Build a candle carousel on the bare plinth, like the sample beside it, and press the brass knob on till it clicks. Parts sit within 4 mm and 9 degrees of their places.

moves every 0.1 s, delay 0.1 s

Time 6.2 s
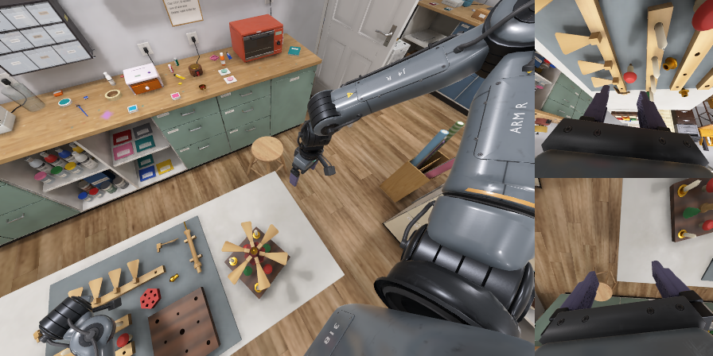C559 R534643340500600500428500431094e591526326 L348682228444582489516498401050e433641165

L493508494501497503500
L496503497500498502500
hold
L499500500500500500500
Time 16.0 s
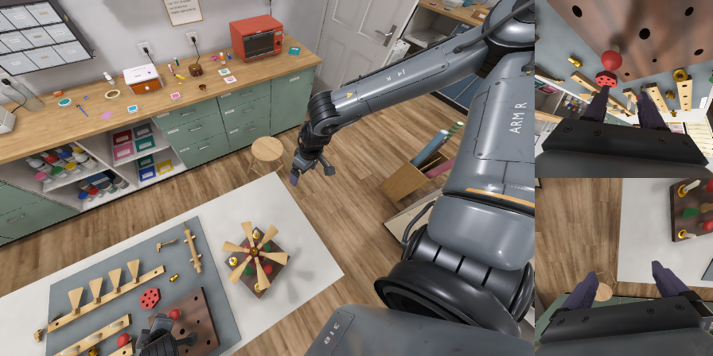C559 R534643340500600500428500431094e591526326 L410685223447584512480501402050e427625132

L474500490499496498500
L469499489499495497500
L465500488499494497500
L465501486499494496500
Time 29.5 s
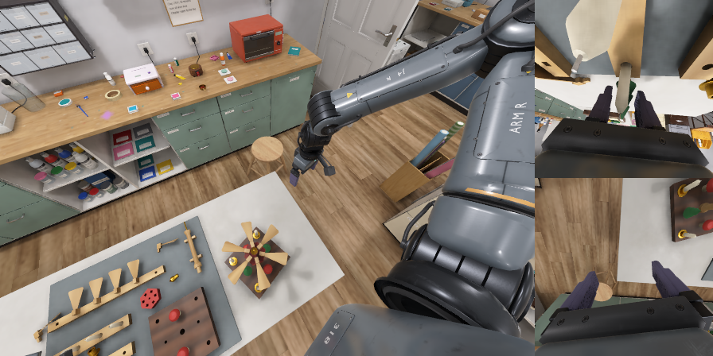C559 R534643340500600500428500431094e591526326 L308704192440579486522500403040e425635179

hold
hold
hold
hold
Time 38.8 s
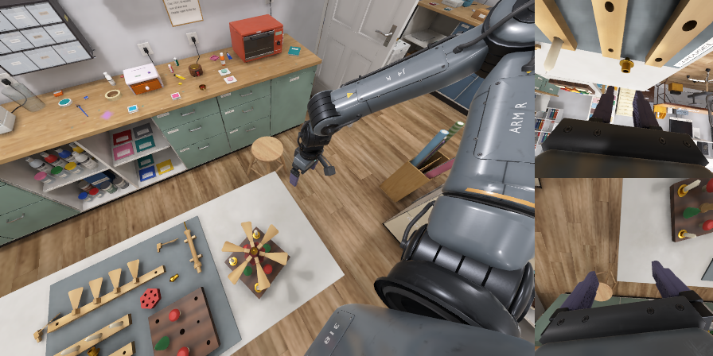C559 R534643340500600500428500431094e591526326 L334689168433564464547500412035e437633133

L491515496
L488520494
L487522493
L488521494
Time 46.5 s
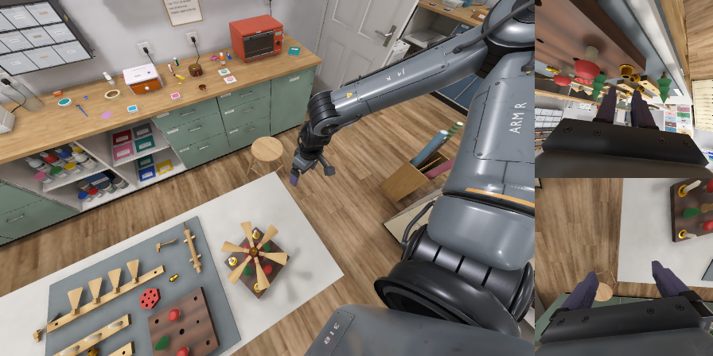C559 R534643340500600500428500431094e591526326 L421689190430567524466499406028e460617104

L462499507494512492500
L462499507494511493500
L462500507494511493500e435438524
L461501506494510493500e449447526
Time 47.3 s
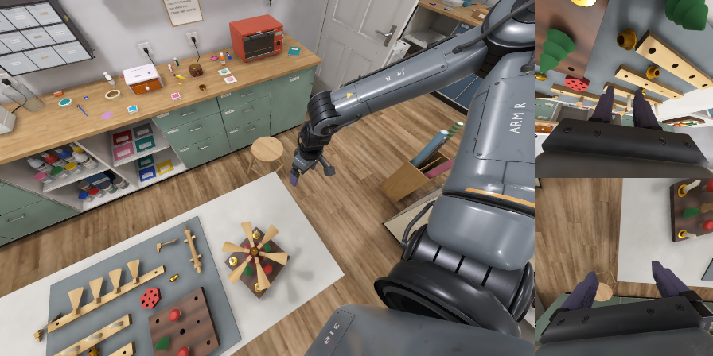C559 R534643340500600500428500431094e591526326 L385689197456585530435493425035e415580114

L454501505492513490500
L457501505492513491500
L461502505493512492500
L466501505493512492500
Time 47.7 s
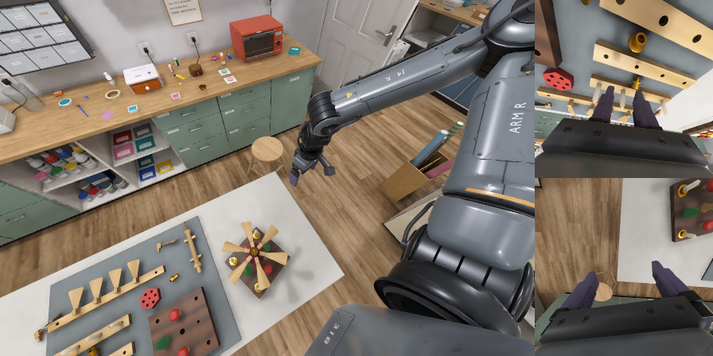C559 R534643340500600500428500431094e591526326 L364689199474593526421495439035e415596120

L474500504494510493500
L482500503496507495500
L490501501497504497500
L496500500498502499500
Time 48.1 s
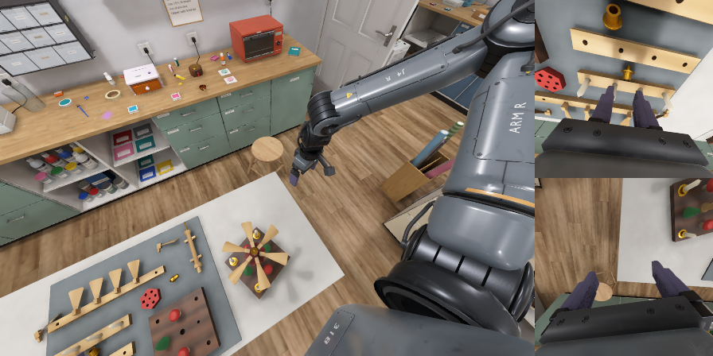C559 R534643340500600500428500431094e591526326 L352689201488597522412500452035e410605134

L498500500499501500500
hold
hold
hold
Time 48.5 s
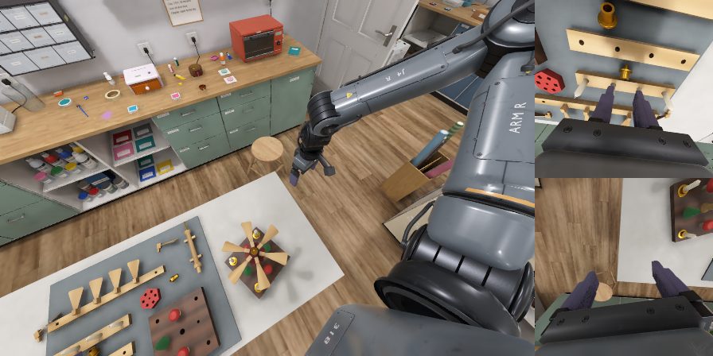C559 R534643340500600500428500431094e591526326 L351689202489597521411500454035e408605137

hold
L499508501
L498517502
L499523504
L498525504
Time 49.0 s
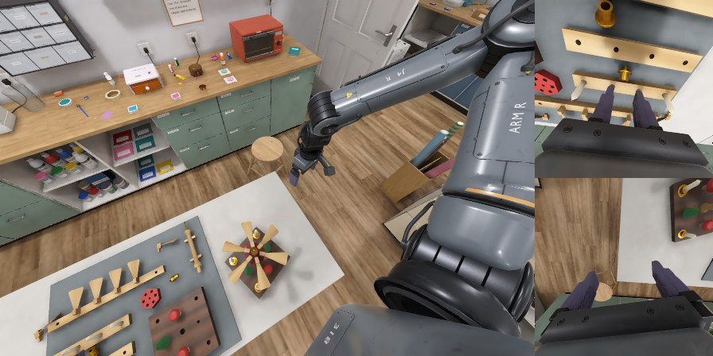C559 R534643340500600500428500431094e591526326 L350693202489597520411500454035e409607138

L498525504
L498522503
L499517502
L499512502
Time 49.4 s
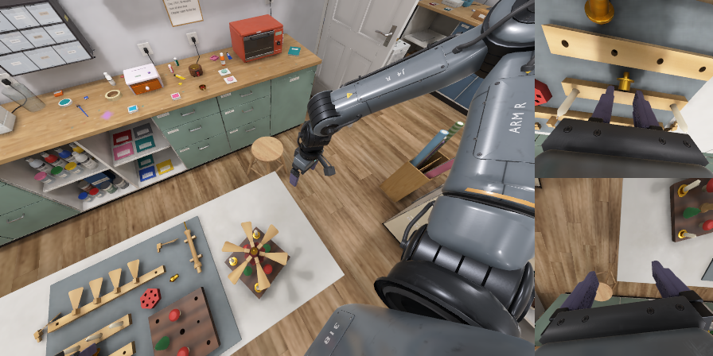C559 R534643340500600500428500431094e591526326 L349703204489597521411500454035e409612143

L499507501
L500504501
L500502500
hold
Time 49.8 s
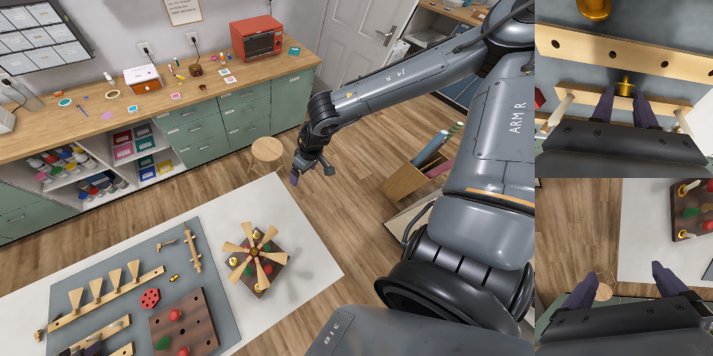C559 R534643340500600500428500431094e591526326 L349707204489597521411500454035e410614145

hold
L500500500500500500465
hold
hold
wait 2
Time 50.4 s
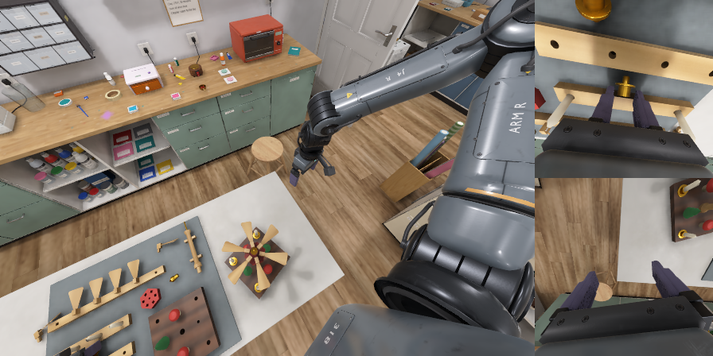C559 R534643340500600500428500431094e591526326 L349707204489597521411500454035e410614146

hold
hold
hold
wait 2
L500491500
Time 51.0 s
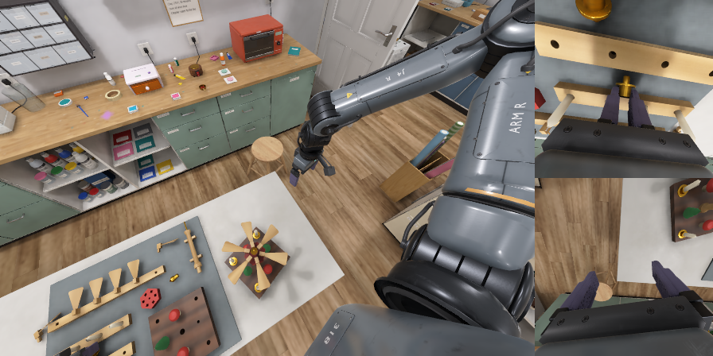C559 R534643340500600500428500431094e591526326 L349707204489597521411500454020e410614146

L501480500
L502468500502500501500
L506461501506500503500
L517460501509500504500
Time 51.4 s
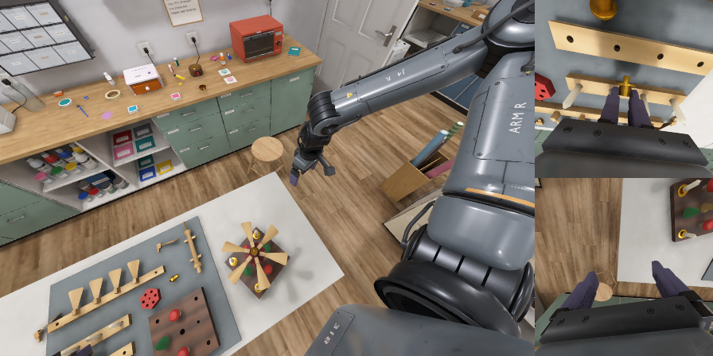C559 R534643340500600500428500431094e591526326 L350697205488597523411500454020e409611141

L529462502511500505500
L538468503511500506500e509451453
L543474505510500506500e501433464
L547480505510500505500e493423483
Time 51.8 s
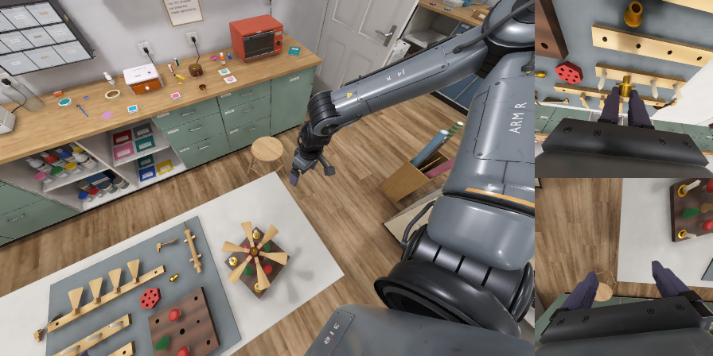C559 R534643340500600500428500431094e591526326 L361683205480592535412499453020e413595122

L551485505510501504500e489423500
L553488504509501503500
L552490503508500503500
L552493502508500504500
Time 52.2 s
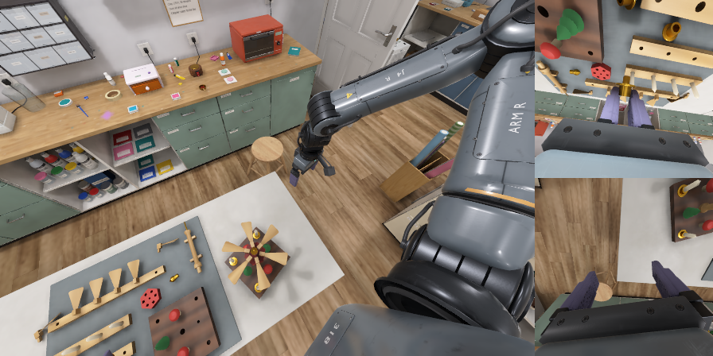C559 R534643340500600500428500431094e591527326 L386675207474584548412500453020e410565119

L551496502508500504500
L551497502508500504500
L551499503509500504500
L551501503509500505500
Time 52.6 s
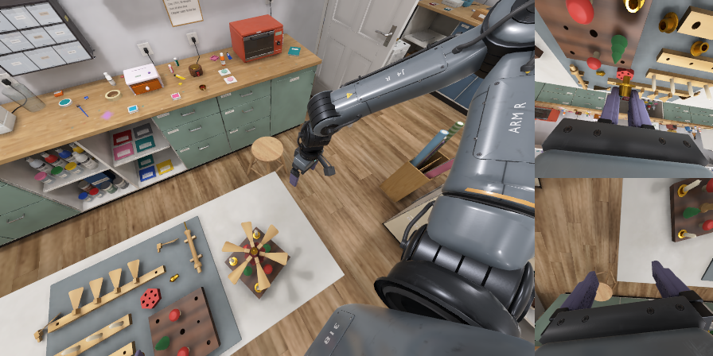C559 R534643340500600500428500431094e591527326 L409673208470576558411500453020e410563119

L551504503509500505500
L550507502509499505500
L549510502509499506500
L547515503510500507500
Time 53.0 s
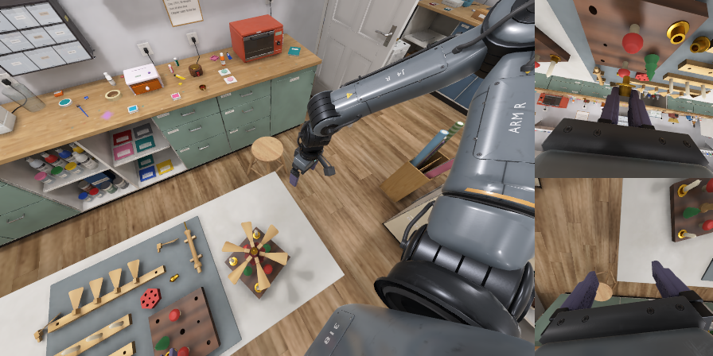C559 R534643340500600500428500431094e591527326 L432676209464565567412501453020e420585111

L543521503512500507500
L531527502511500506500
L518530502509500505500
L507527501506501503500
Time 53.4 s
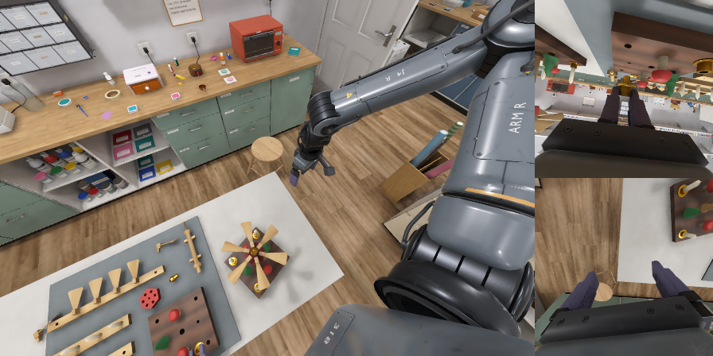C559 R534643340500600500428500431094e591526326 L448686210458549576412500452020e441608105

L502521500
L499513499
L499506500
L500503500
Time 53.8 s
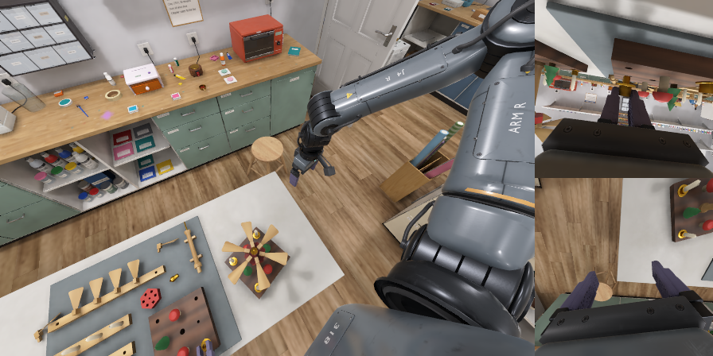C559 R534643340500600500428500431094e591526326 L449694210458546578412500453020e447615106

hold
hold
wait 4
L500501500
L499503500
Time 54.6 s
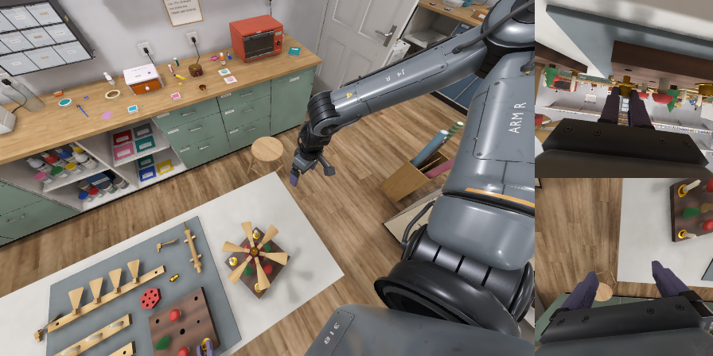C559 R534643340500600500428500431094e591527326 L449694210458546578412500453020e448615107

L499505500
L500506500
L500506500
L500505500
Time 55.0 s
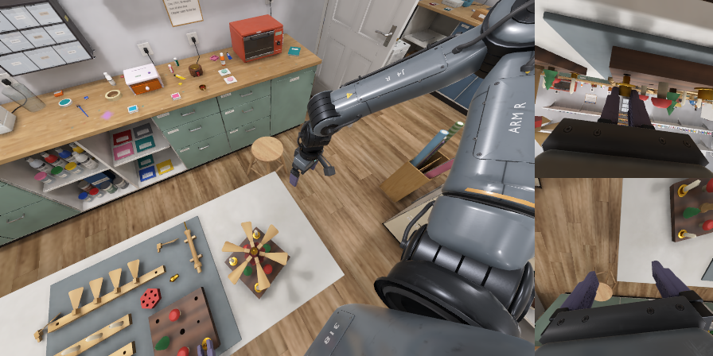C559 R534643340500600500428500431094e591527326 L449697210458546578412500453020e448616107

L500505500
L500506500
L500506500
L500505500
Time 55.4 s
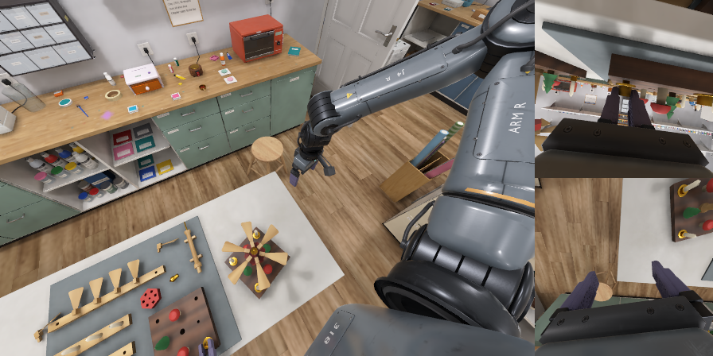C559 R534643340500600500428500431094e591527326 L449699210458546578412500453020e449617108

L500504500
L500503500
hold
hold
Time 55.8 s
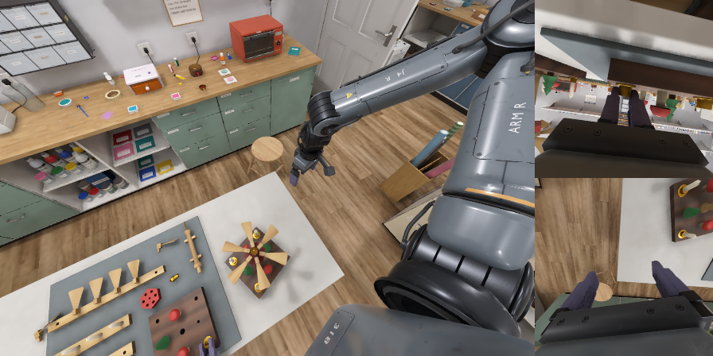C559 R534643340500600500428500431094e591527326 L449700210458546579412500453020e450618108

L500500500500500500500
hold
hold
hold
L500500500500500500510
L500500500500500500509
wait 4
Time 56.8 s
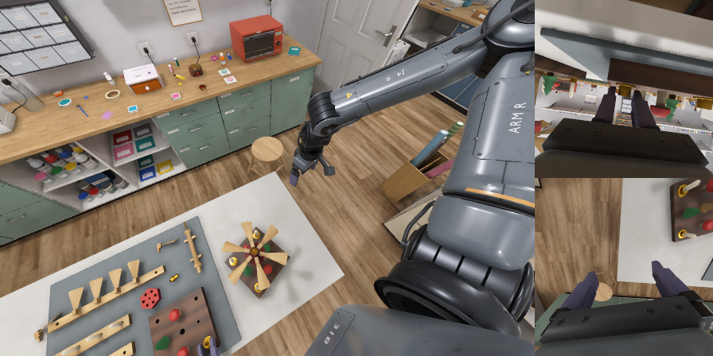C559 R534643340500600500428500431094e591527326 L449700210458546579412500453029e450618108

L500499500
L503494495
L506488488499500500500
L509479480
L509472475499499499512
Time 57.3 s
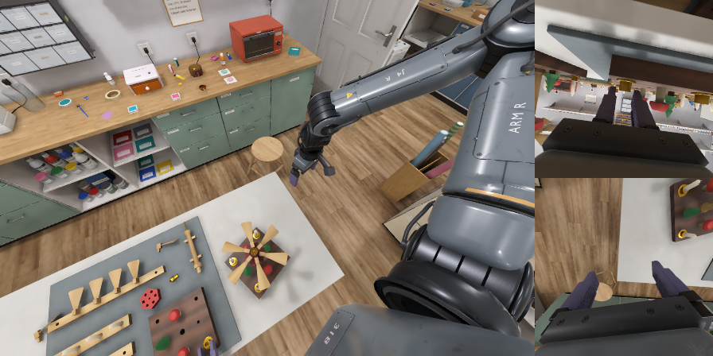C559 R534643340500600500428500431094e591527326 L450698207458546578412499453029e449616106

L492474472496499498500
L472482471492500496500
L459488470491500495500
L457492469491500495500
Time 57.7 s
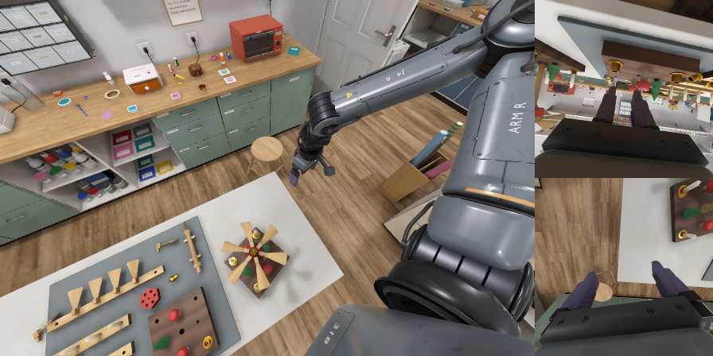C559 R534643340500600500428500431094e591526326 L446687195459553575412499453031e438600102

L459495469492500495500
L458497469492500496500
L457499469492500496500
L458500469492500496500
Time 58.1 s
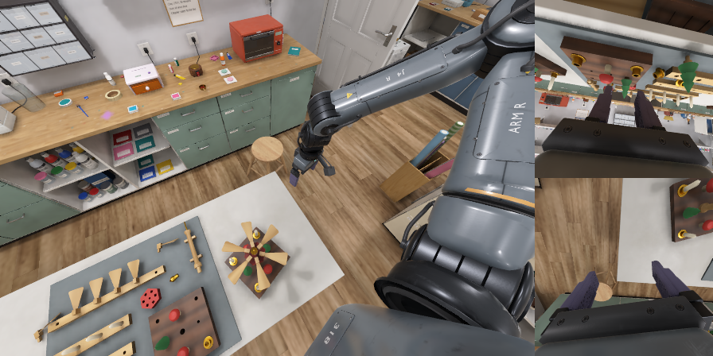C559 R534643340500600500428500431094e591527326 L428685181464565567412500453041e418579110

L460500470492500496500
L464500472492499495500
L472501479493499496500
L481501486494500497500
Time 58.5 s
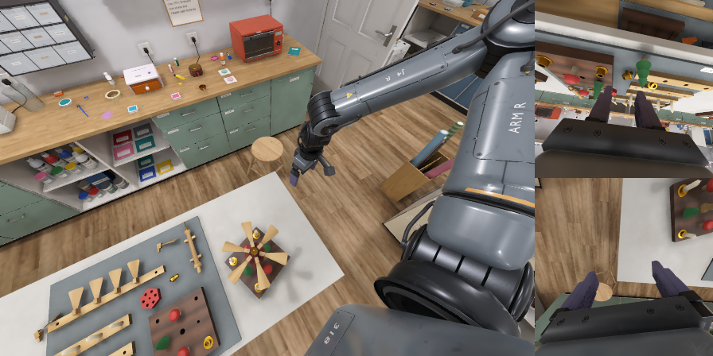C559 R534643340500600500428500431094e591527326 L412685170468574560412500453041e408562122

L490501492
L495500496498500499500
L499500498
hold
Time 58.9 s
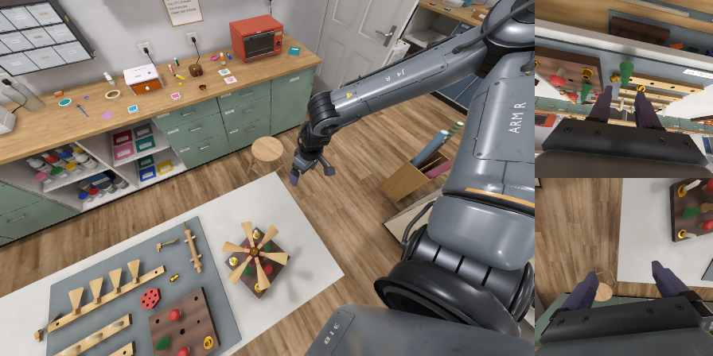C559 R534643340500600500428500431094e591527326 L404685164471579554412500453041e406558125

hold
hold
hold
L498508503
L496516507500500501500
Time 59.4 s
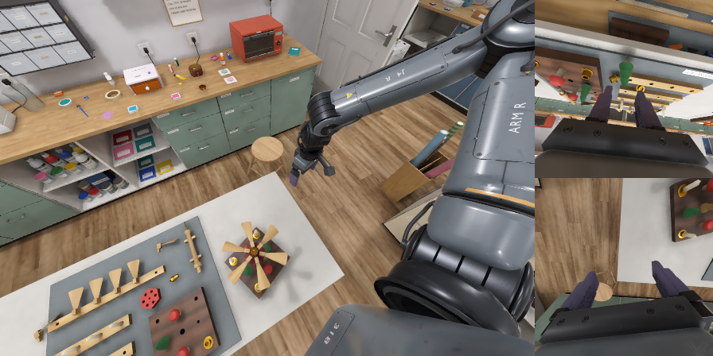C559 R534643340500600500428500431094e591527326 L404685164472579554412500453041e406557126

L496522509
L495525510
L494523509
L495519508
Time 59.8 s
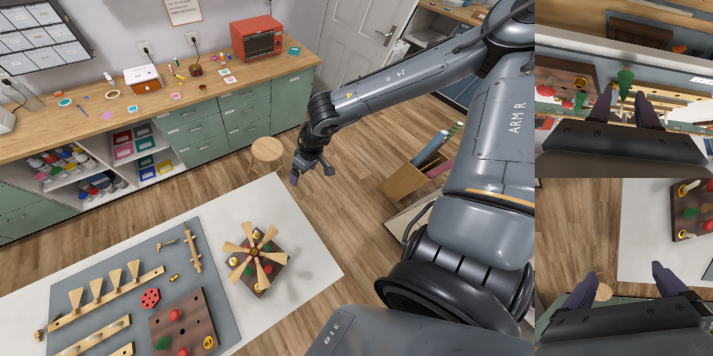C559 R534643340500600500428500431094e591526326 L402695168471579554412500453041e409566119

L497515506
L498511505
L498507503
L499504502
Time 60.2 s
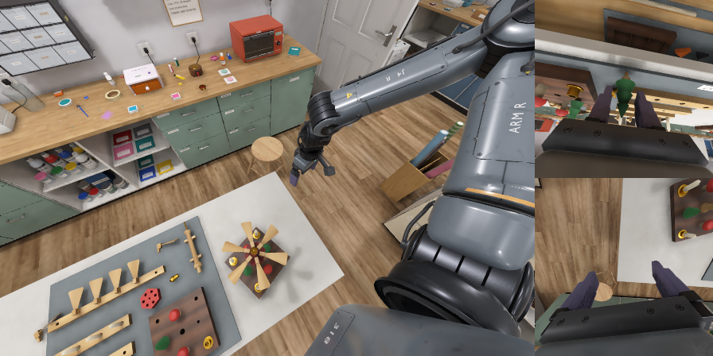C559 R534643340500600500428500431094e591527326 L400701171471579554412500453041e413573115

hold
hold
L499500500499500500460
hold
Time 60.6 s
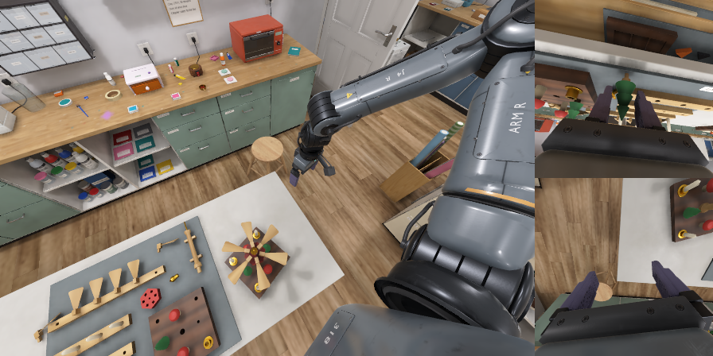C559 R534643340500600500428500431094e591527326 L400702171471579554412500453041e414574114

L500500500
hold
hold
hold
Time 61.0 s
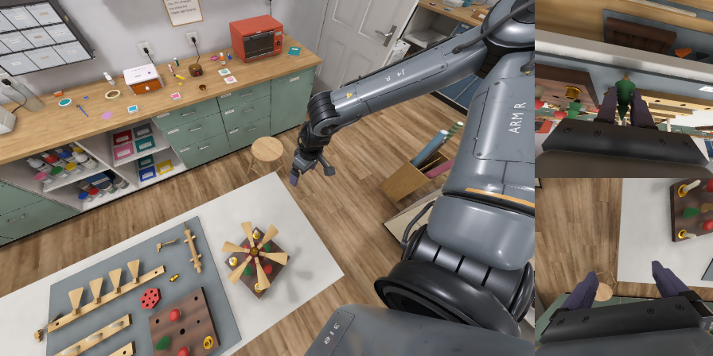C559 R534643340500600500428500431094e591527326 L400702171471580553412499453026e414574114

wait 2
L500490500
L501479500
L502469504500503500500
L506464509501507500500
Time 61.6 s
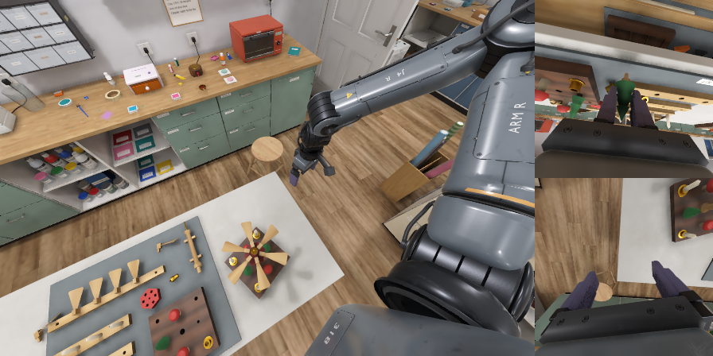C559 R534643340500600500428500431094e591527326 L401696171471580553412499453026e411569117

L514465521501509500500
L523470533500511500500
L529478541500511500500e494486513
L530485543501510499500e496496507
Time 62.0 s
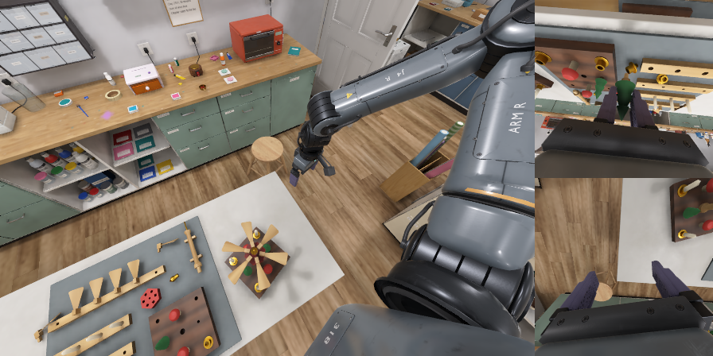C559 R534643340500600500428500431094e591527326 L408682182479580557406499466026e406555126

L531491544501509499500e500507497
L531494544500509500500e504517490
L532498545500509500500e508530483
L531501544500509499500e518545472
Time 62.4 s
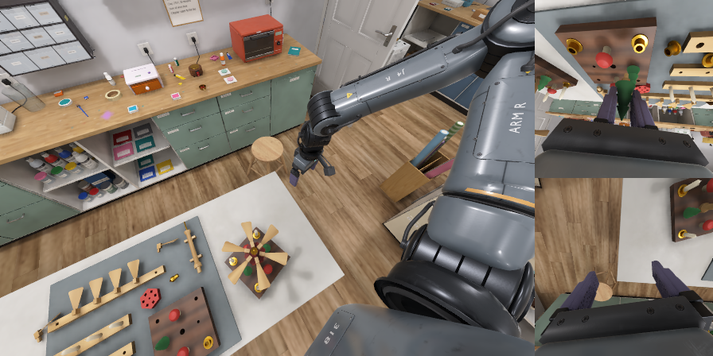C559 R534643340500600500428500431094e591526326 L422678201487579560402499480026e406558126

L529504540500509499500
L526507537500509500500e537571470
L522515530500510500500e534568484
L517523523500511500500
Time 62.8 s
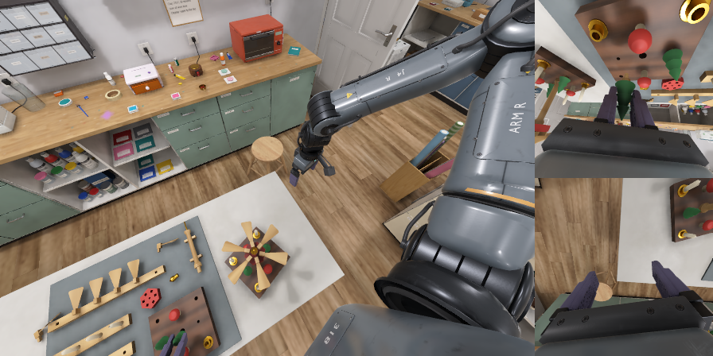C559 R534643340500600500428500431094e591526326 L434680219495579561400499493026e417583112

L510524512500508499500
L504521504
L500515499
L500509499
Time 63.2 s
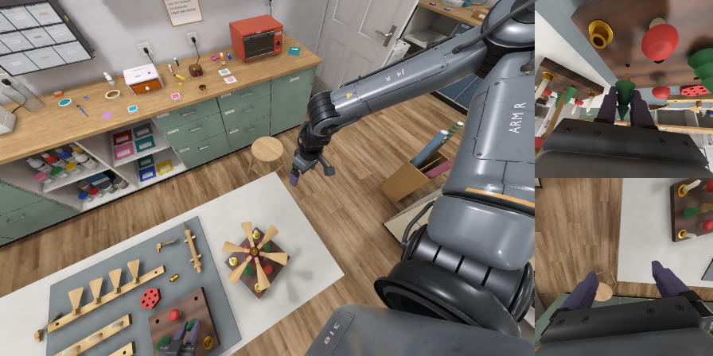C559 R534643340500600500428500431094e591526326 L438690224502579561400500503026e426602112

hold
hold
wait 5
L500501500
L500503500500500501500
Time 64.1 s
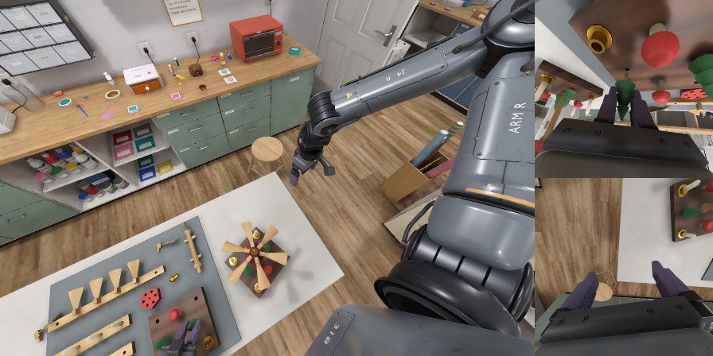C559 R534643340500600500428500431094e591526326 L438692223502579561400500502026e427604112

L500505500
L500506500
L500505500501500500500
L500505500
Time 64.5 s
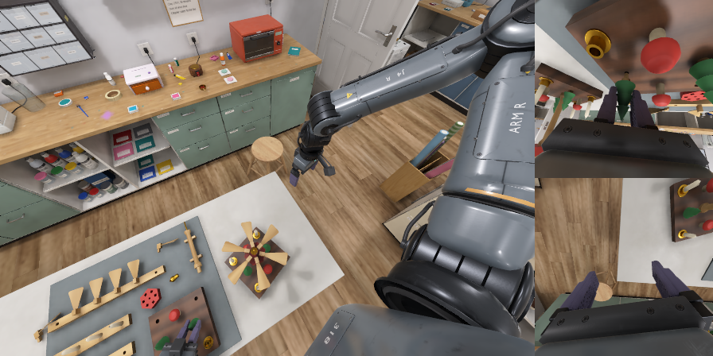C559 R534643340500600500428500431094e591526326 L438694223501579561400499502026e428605112

L500506500
L500506500
L500500501500500500500
L500500500
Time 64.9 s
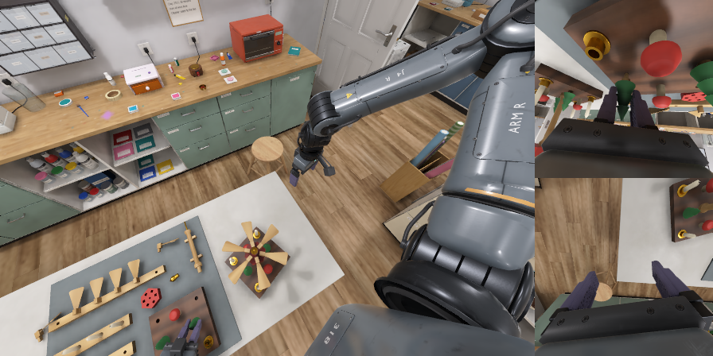C559 R534644340500600500428500431094e591527326 L438695224501578562400500503026e429606112

hold
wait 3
L500500500
L500501500
L499502499
